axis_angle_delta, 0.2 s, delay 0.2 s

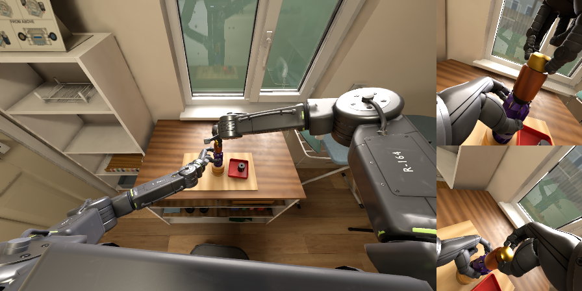R 537 42 265, 0 -1 -100, 93 38 0, 27, tips 11 18 104, 20 58 105, 5 57 105, -8 34 48, -18 34 44. L 536 47 162, 41 -77 -50, -88 -47 0, 40, tips 12 -11 104, 20 -63 105, 5 -63 105, -9 -36 47, -18 -35 42. Base. Head 5 52. Camera 129 8 764, 61 5 -79, 8 -100 0

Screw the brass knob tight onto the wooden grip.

right position: 0.0 -0.1 0.1; rotation: 0.00 0.00 1.00 44.5; gripper: 3.5; thumb: 0.0 -0.3 0.0; index: 0.0 0.5 0.0; middle: 0.0 0.6 0.0; ring: 0.0 0.0 0.4; little: 0.1 -0.1 0.3
left position: 0.0 -0.1 0.0; gripper: 2.6; thumb: 0.3 -3.2 -0.9; index: -0.2 1.6 -0.3; middle: 0.0 1.5 -0.4; ring: 0.0 0.0 0.0; little: 0.0 0.0 0.0
base: 0.0 0.0 0.0
